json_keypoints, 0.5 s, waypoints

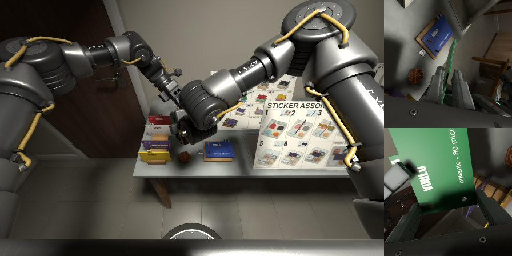R 496 62 192, 62 38 -69, -65 -26 -72, 84. L 556 25 217, -38 -62 -69, -63 -38 68, 14. Base. Head 0 50. Camera 127 0 618, 64 0 -77, 0 -100 0
{"right": {"points": [421.8, 17.2, 275.2, 529.4, 76.1, 229.6, 462.0, 48.8, 154.7]}, "left": {"points": [601.3, 98.7, 299.6, 545.3, 18.2, 228.5, 566.8, 31.2, 205.0]}, "base": [0.0, 0.0, 0.000], "head": [0.002, 0.872]}

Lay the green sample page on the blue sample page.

{"right": {"points": [443.6, -15.5, 254.9, 535.8, 26.9, 175.2, 456.0, 6.8, 128.4]}, "left": {"points": [639.8, 163.5, 294.5, 589.9, 86.8, 214.9, 615.6, 98.3, 195.2]}}
